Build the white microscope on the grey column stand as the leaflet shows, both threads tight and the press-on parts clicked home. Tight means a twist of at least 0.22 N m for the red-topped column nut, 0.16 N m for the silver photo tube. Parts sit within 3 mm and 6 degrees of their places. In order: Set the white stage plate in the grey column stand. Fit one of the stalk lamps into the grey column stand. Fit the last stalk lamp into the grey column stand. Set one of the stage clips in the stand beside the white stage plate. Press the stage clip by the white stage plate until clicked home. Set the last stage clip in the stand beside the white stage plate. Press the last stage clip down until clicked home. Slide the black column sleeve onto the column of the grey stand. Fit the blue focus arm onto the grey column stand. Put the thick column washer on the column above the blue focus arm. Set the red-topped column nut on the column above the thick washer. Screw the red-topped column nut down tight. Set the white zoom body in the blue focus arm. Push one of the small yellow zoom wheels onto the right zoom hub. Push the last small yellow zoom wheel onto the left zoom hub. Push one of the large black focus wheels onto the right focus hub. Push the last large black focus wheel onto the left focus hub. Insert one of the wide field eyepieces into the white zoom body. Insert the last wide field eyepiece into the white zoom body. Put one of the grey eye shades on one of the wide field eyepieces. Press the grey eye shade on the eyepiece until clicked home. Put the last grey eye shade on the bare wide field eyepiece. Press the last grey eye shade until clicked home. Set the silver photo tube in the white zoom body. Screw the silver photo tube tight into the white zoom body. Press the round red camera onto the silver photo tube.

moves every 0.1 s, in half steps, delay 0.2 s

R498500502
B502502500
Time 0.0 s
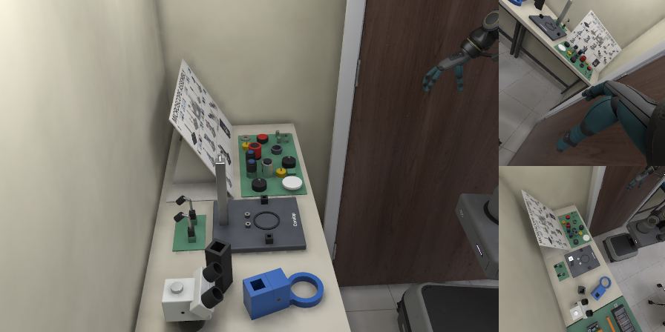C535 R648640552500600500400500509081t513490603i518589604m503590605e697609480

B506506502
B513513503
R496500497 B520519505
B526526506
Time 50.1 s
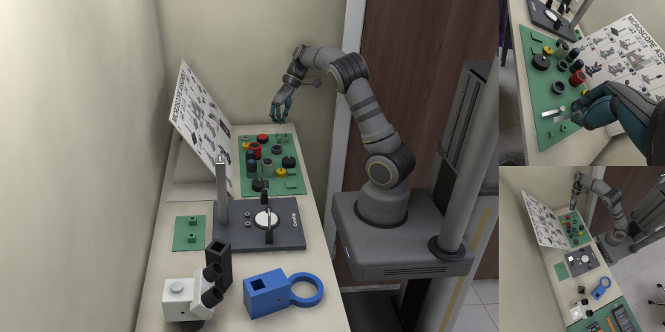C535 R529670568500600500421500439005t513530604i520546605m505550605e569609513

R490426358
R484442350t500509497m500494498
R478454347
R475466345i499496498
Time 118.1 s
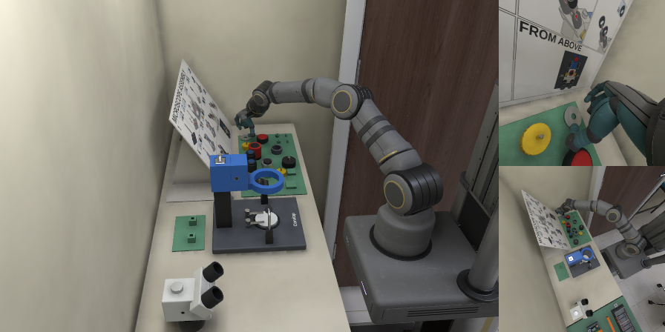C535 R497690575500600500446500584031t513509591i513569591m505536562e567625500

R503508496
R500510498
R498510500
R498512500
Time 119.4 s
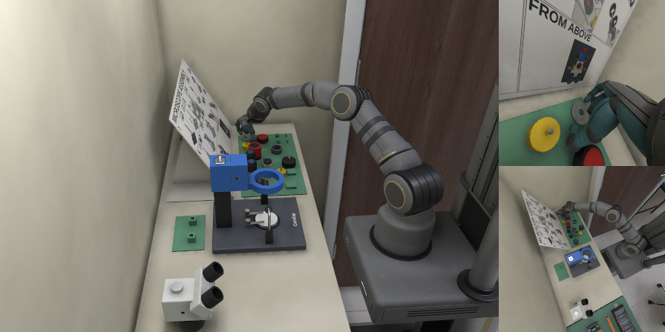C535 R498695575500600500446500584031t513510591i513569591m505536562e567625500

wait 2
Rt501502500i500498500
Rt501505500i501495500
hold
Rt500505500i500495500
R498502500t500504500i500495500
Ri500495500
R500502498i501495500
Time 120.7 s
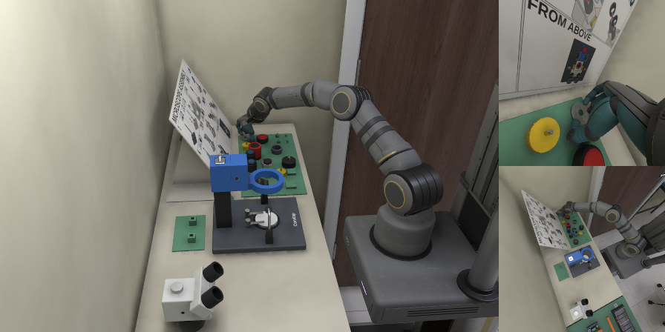C535 R498695575500600500446500584020t513516591i514560591m505536562e567625500

Rt501505499i501496499m500500497
hold
Rm500500498
Rm500500498
Rt500504499i500495499
R498498500
R499478496t500505498i500494498m500501498
R498452489t500506498i501493498
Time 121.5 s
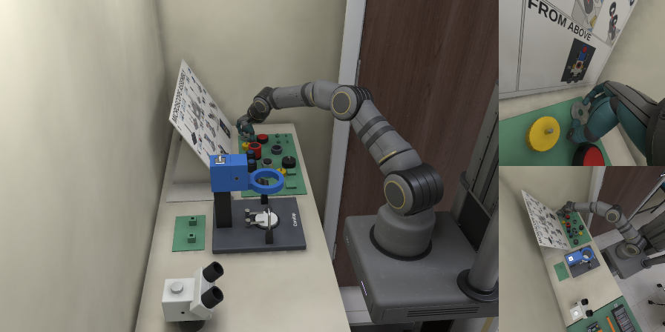C535 R498695575500600500446500584019t514517591i514560591m505536558e567625500

R493422462t500507498i501492498m500500498
R489404427t501508498i502491498m500500498
R486396393
R485398375
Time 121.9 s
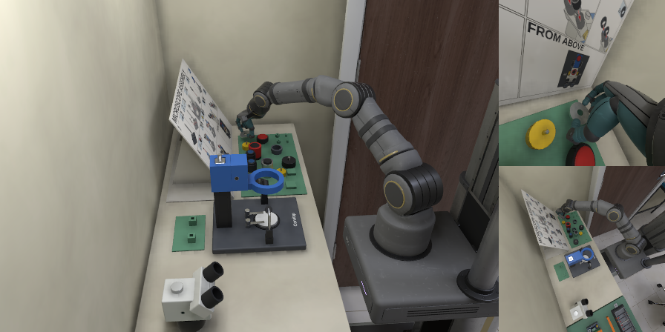C535 R497686571500600500446500584019t514517591i514560592m505537556e568617496

R483402364i501491496m500501498
R482406360
R483410356
R481412354
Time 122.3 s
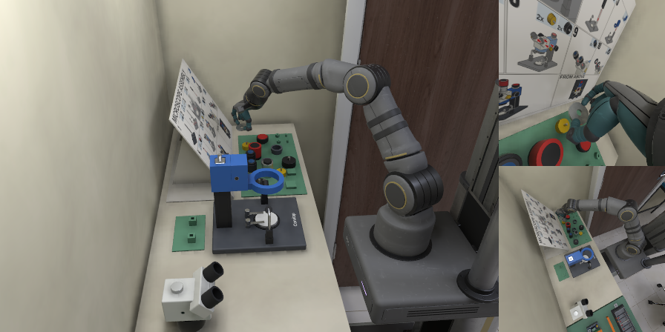C535 R495669549500600501446499584019t514517591i515559592m505538554e572601480

R481416354
R479418352
R479422352
R480424350
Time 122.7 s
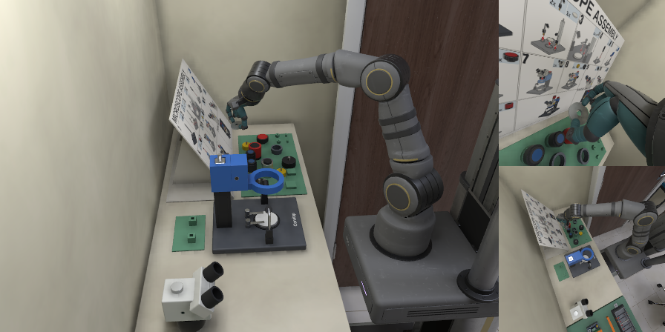C535 R492653524500600501446499584019t514517591i514559592m505538553e577593465

R480426348
R480430346
R479434345
R479442345
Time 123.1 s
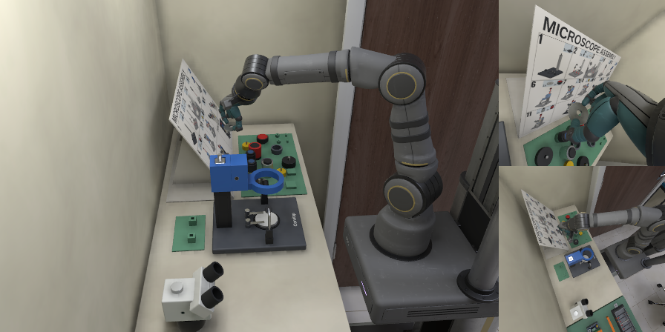C535 R489640498500600501446499584019t514517591i514559592m505538553e581590455

R481458356
R483478375
R490508415
R492532454
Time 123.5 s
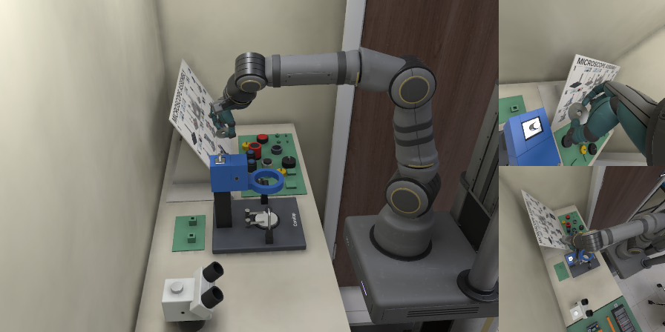C535 R486631471500600500446499584019t514517591i514559592m505538553e580590451

R497534485e499500506
R498520498e500500508
R500506502
hold
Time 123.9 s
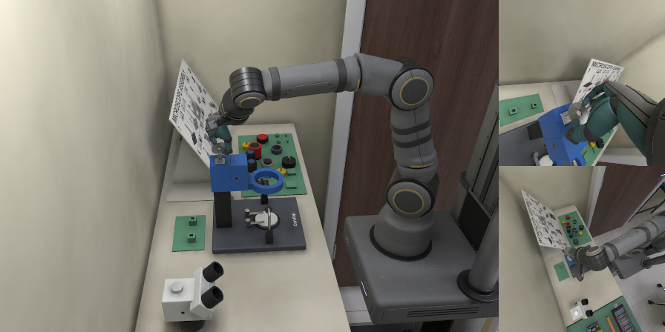C535 R484635462500600500446500584019t514517591i514559592m505538553e579590452

hold
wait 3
R499500504
hold
hold
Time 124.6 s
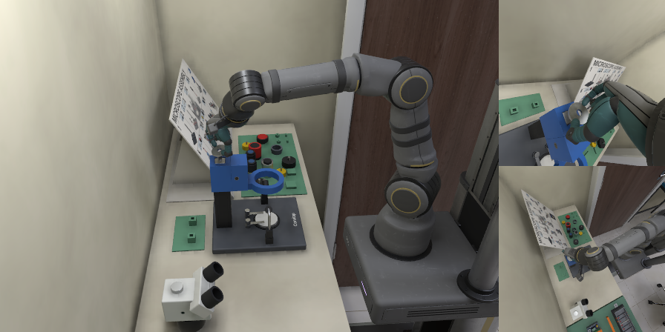C535 R484636462500600500446500584019t514517591i514559592m505538553e579590452

hold
R500498502494500511500
R500498502485500524500
R502498502480500531500
R502500502482500529500
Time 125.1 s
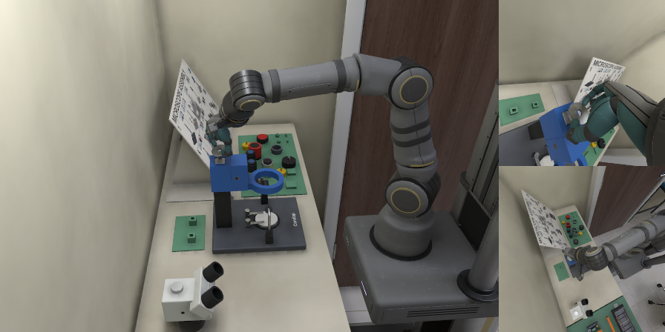C535 R484636463497600498446500584019t514517591i514559592m505538553e582590451

R502500502488500520500
hold
hold
hold
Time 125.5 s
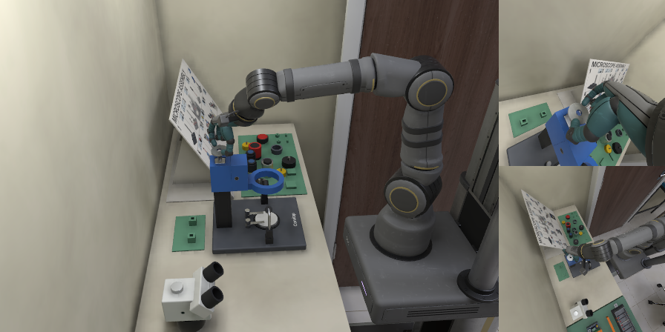C535 R484635463481598489446499584019t514517591i514559592m505538553e588589447

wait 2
R498500500
hold
R500502498
R500502500
R500500500
hold
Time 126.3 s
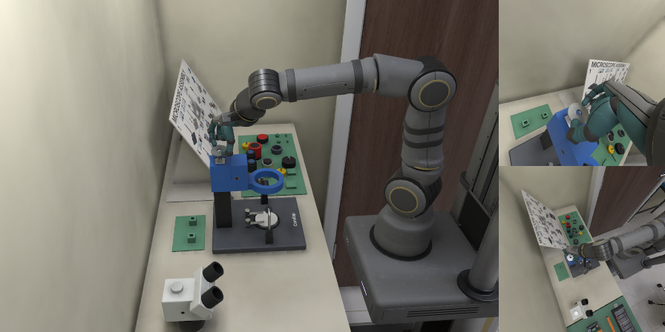C535 R484636462481597488446499584019t514517591i514559592m505538553e588589446

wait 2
R500502502497500504500
R499504504495500505500
R499504504493500507500
R499504504492500509500
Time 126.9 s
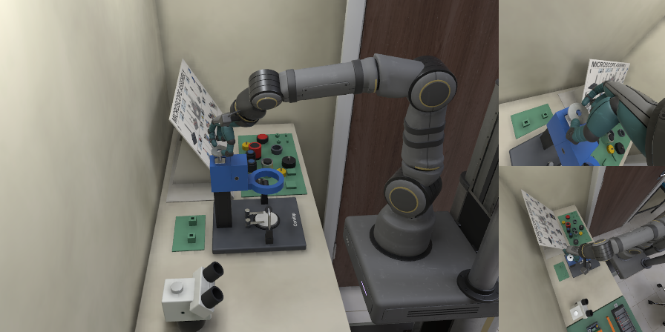C535 R484636462480597487446500584019t514517591i514559592m505538553e589589446

R500504502492500509500
R500504502495500507500
R500508502
R498508502
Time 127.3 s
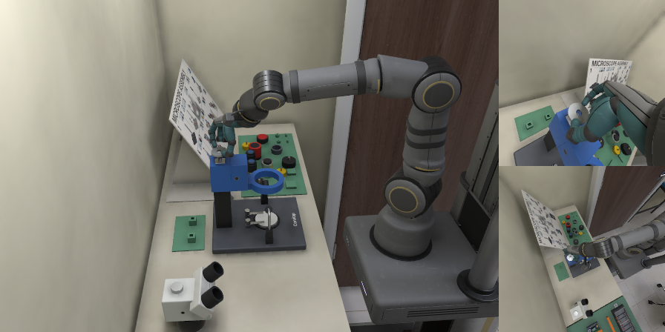C535 R484637463475595483446501584019t514517591i514559592m505538553e591589445

R498510502
R500510500
R498500502
Rt499508497
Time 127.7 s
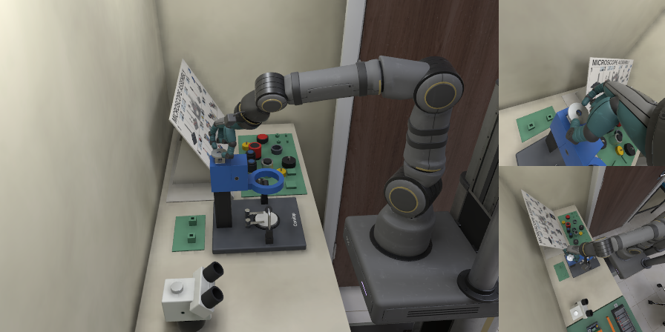C535 R484638463474595482446501584019t514517592i514559592m505538553e591589445

hold
R500498502
hold
hold
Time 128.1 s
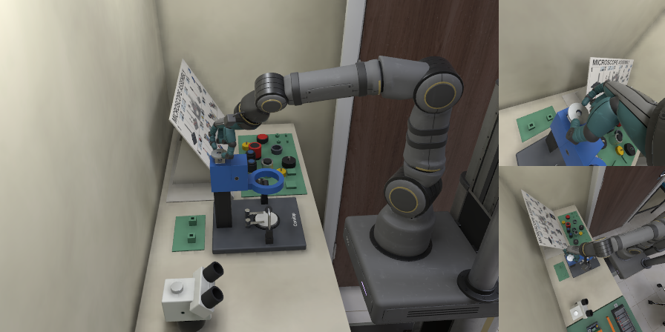C535 R484638463474595482446501584019t514517592i514559592m505538553e591589445

hold
R500498502
R500496502498500502500
R500494502
R500496500
R500500498
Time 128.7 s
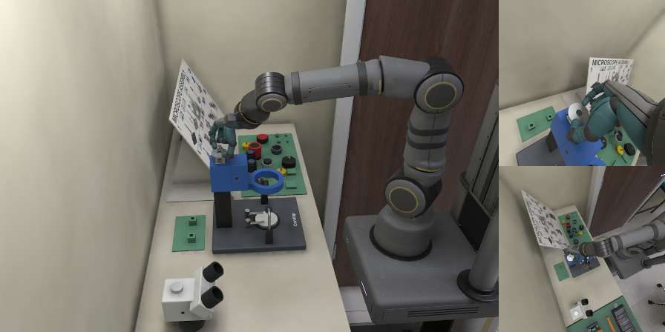C535 R484637463473595482446501584019t514517592i514559592m505538553e591589445

R500506498
R500508500
R500510502
R498510502
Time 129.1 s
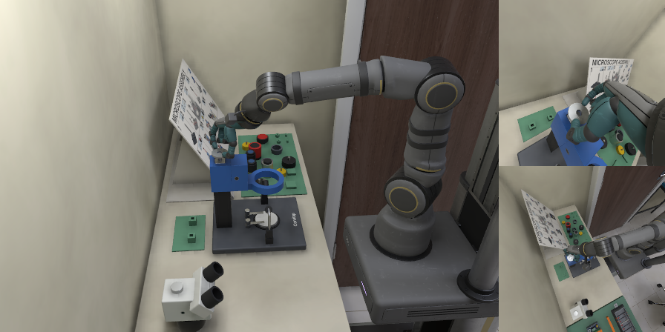C535 R484638462473595482446501584019t514517592i514559592m505538553e591589444

R498510502
R498508502
R500508502
R500510502
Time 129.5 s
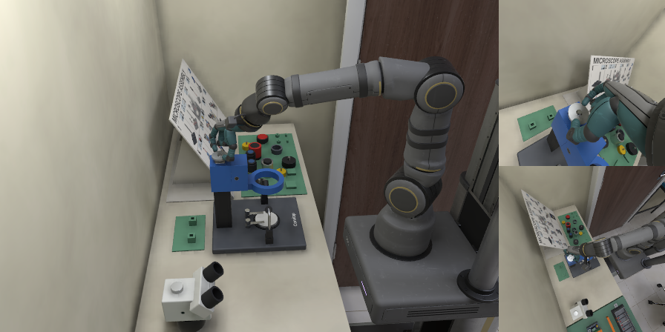C535 R484640462473595482446501584019t514517592i514559592m505538553e591589445

R500510500
R498510500
R498508500
R498508502
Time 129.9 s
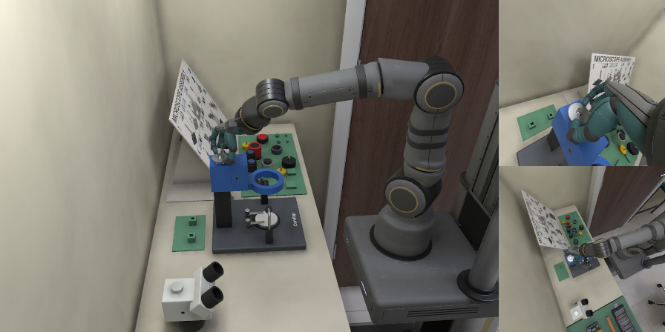C535 R484641462473595482446501584019t514517592i514559592m505538553e591589445

R500510502
R500510502498500500500
R500500502500500500500
hold
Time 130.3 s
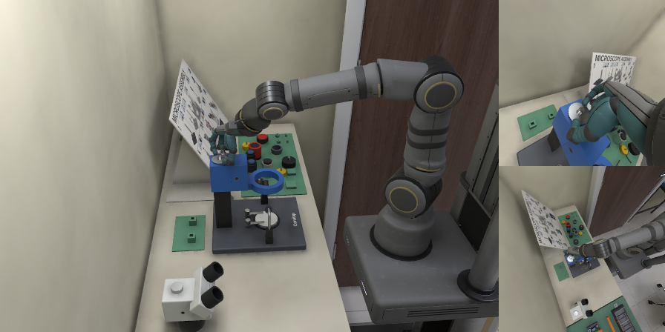C535 R484642462473594481446501584019t514517591i515559591m505538553e591589445

hold
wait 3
R500498500498500500500t500505498i500495498
Rt500501500i500499500
Rt500499500i500501500
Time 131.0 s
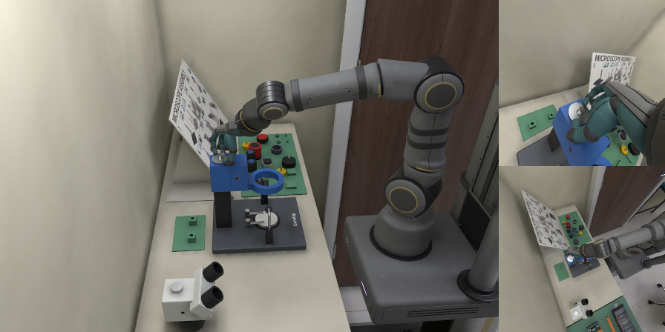C535 R484642462473594481446501584019t514517591i514560591m505538553e591589445

R500496502t500498500i500502500
R503482505t500497500i500503500
R507470507t499494500i499507500m500499503
R507472507t499494500i499508500m500500505
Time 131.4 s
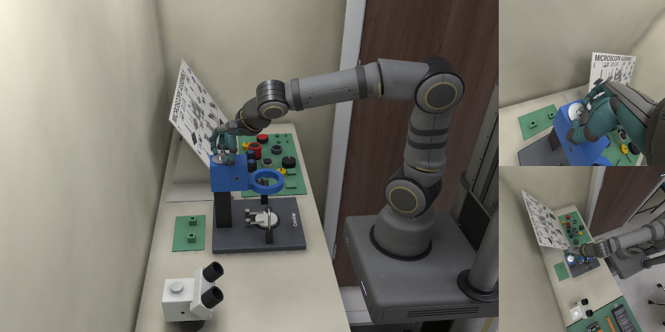C535 R484641462473594481446501584022t514515591i514561591m505538553e591589444

Rm500500505
R500496502m500500505
Rm500499504
Rm500499504
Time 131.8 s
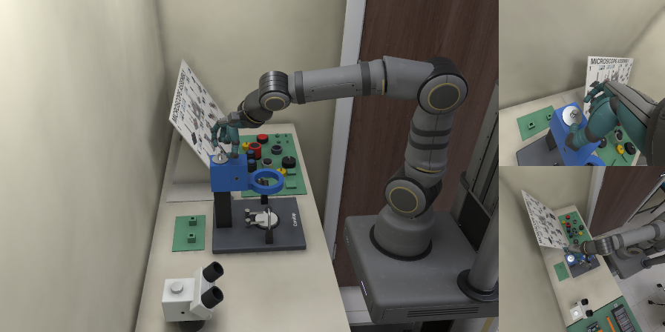C535 R485637463473594481446501584031t513509591i513569591m505537559e592589444

hold
Rt501499502i500502504m500500504
Rt501494509i501509511m499504519
Rt503487512i504515512m499524537
Rt499484510i506516508m500544538
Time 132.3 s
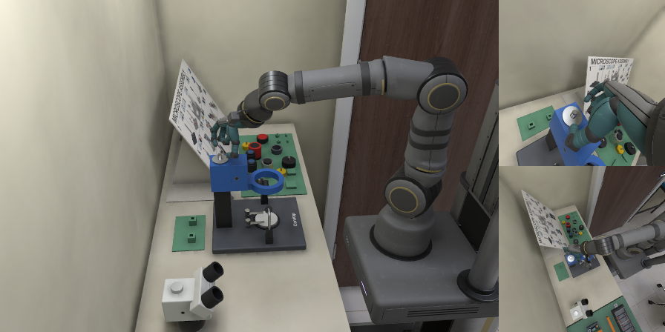C535 R485637463473594481446501584032t513509592i513571594m505536564e592589444

Rt500487504i505508503m501545524
Rt498492500i503503500m501530507
Ri502501500m501517500
hold
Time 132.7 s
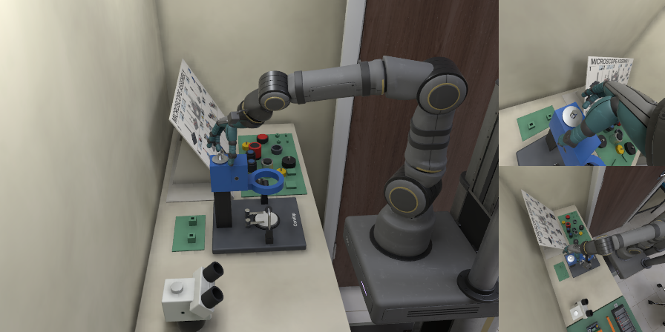C535 R485637463473594481446501584081t513491604i519588605m505582606e592589444

hold
R502484513502498498500t500502501i500494501m500496500
R507470530502494498500t500508501i500489501m500490500
R517468570504490499500t500511501i500487500m500488500
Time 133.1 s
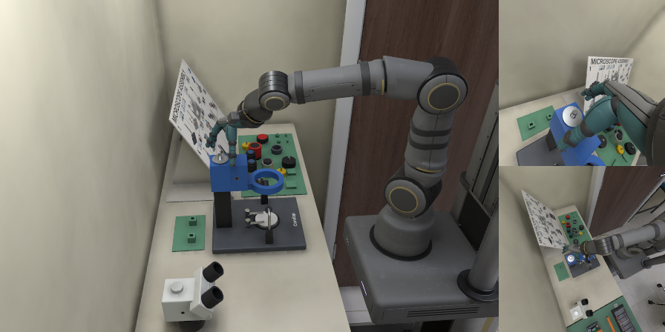C535 R485637463473594481446501584081t513490603i520589604m506590605e592589444

R528478609507486497500t500512501i500488500m500488500
R536490643509484498500i500495500m500495500
R539496658511480496500t500506499i500496500m500495500
R542500663511478496500t500503498m500497500
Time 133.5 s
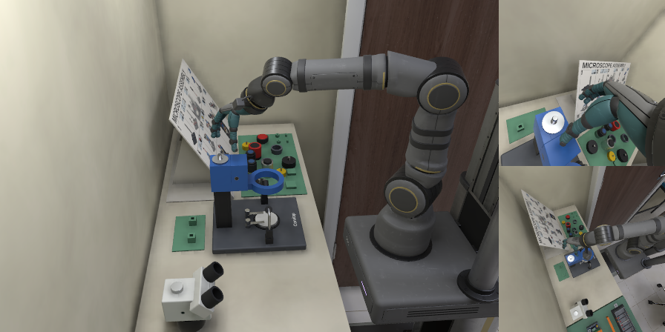C535 R490632480476595483439499579058t513503606i520573605m505575605e594589445

R542500665511476494500t500496500i500497500m500497500
R542500665513474494500t500503500i500496500m500495500
R542500665513472494500t500501500i500499500m500499500
R542500665513472494500t500508500i500498500m500498500
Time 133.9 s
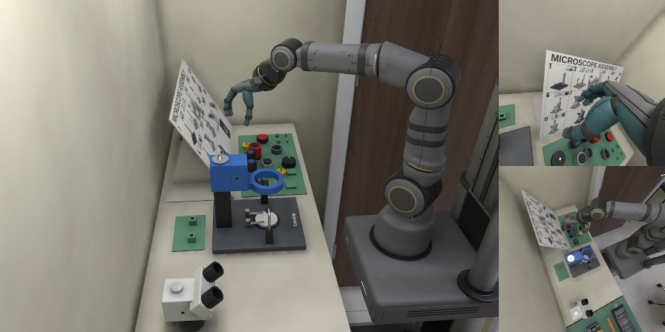C535 R496632505480597485430497571056t512503605i520571605m505572605e589589452

R542500663514472492500t501511499i500496500m500496499
R540500662514470492500t500500499i500502500m500501500
R541502660514470492500e460556625
R538512654512470492500
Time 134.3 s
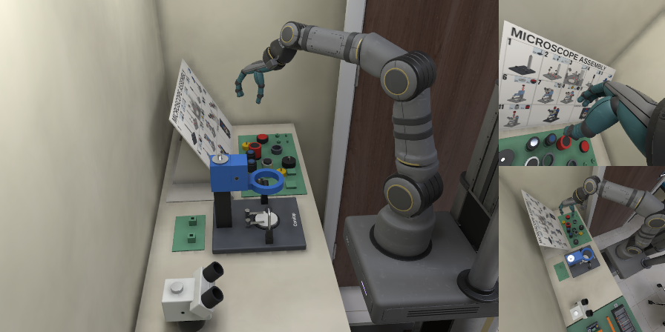C535 R504632535486599490419495558043t513512605i520567605m505568605e580593468

R535526639509472494500t500497500
R525564603509472494500
R516602566509474494500
R506638532509476494500
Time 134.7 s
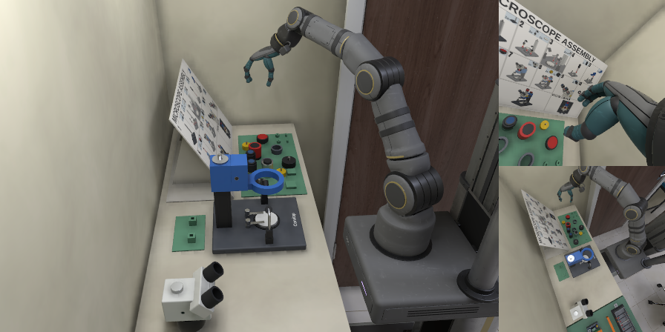C535 R511635561493600494409496542052t513507604i520571605m505571605e574608490

R502656513507478493500
R498662502507480493500
R498658498505484493500
R498632498505488495500
